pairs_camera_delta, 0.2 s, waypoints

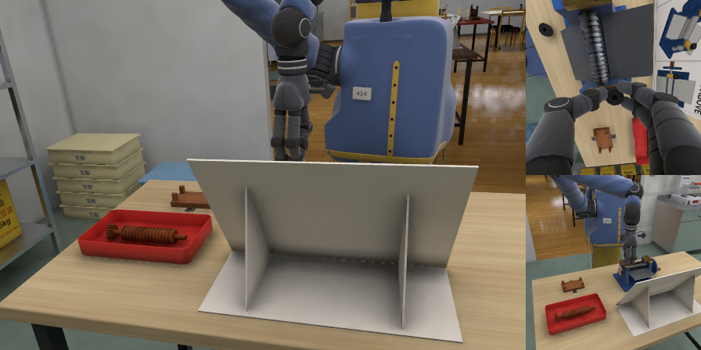R 72 -42 945, 7 93 37, -44 36 -82, 17, tips 0 -21 175, 15 15 176, -15 23 178. Camera 492, -7 -92 -38

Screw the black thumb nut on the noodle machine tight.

position x=-4 y=+0 z=+1 rotation rx=+0.2 ry=+1.1 rz=+0.4 grip=-15 thumb thumb_x=+0 thumb_y=+17 thumb_z=-7 index index_x=+0 index_y=-8 index_z=-3 middle middle_x=+0 middle_y=-19 middle_z=-6
